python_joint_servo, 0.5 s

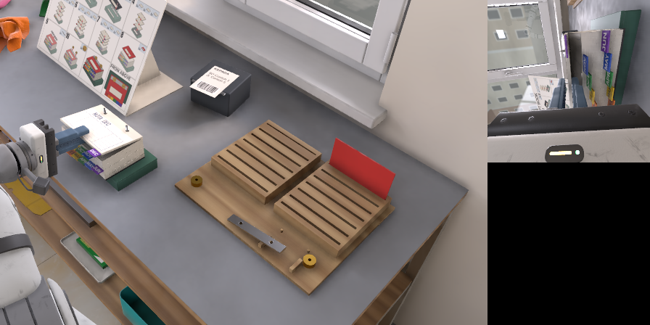R joints -66 55 115 -103 78 80, 462 378 108, 98 -16 -16, -16 2 -99, 10. Torso joints 480. Camera -30 -309 826, 62 36 -70, 56 -83 6
arm.servo_j([-1.151, 0.955, 2.008, -1.801, 1.370, 1.392])
arm.gripper.move(0.010)
torso.move(0.480)

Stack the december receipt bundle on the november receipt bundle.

arm.servo_j([-1.189, 0.944, 2.027, -1.765, 1.378, 1.398])
arm.gripper.move(0.013)
